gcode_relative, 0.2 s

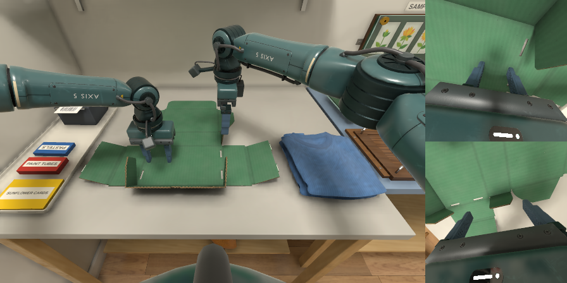R 589 -34 101, 3 2 -100, 100 -1 3, 110. L 505 158 15, 0 0 -100, 0 100 0, 50. Base. Head 0 42. Camera 110 0 433, 74 0 -67, 0 -100 0

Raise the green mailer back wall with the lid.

T1 G91 G1 X-1.7 Y0.7 Z-33.7
T2 G91 G1 X-0.1 Y-0.1 Z-0.6 A0.0 B0.0 C0.0 S49.7
